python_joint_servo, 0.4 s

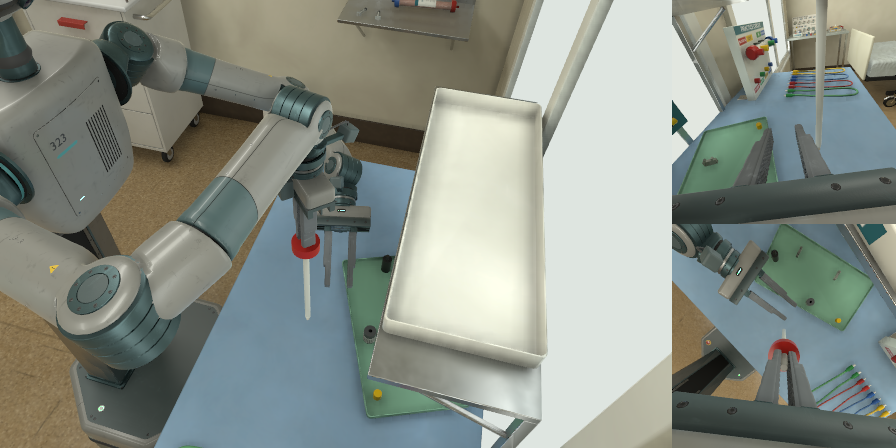R joints 102 21 -83 97 -77 99 -146, 581 -46 1180, 0 0 -100, 68 -73 0, 10. L joints 50 39 -62 102 -84 37 -40, 632 7 986, 22 -89 -40, -97 -24 0, 36. Torso joints 772. Base. Camera 770 -570 1845, -16 64 -75, 96 27 2
right.servo_j([1.784, 0.367, -1.453, 1.686, -1.349, 1.735, -2.544])
right.gripper.move(0.010)
left.servo_j([0.873, 0.686, -1.078, 1.780, -1.460, 0.650, -0.693])
left.gripper.move(0.036)
torso.move(0.772)
base.move(0.000, 0.000, 0.000)

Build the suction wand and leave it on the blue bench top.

right.gripper.move(0.000)
left.servo_j([1.058, 0.545, -1.220, 1.499, -1.567, 0.894, -0.632])
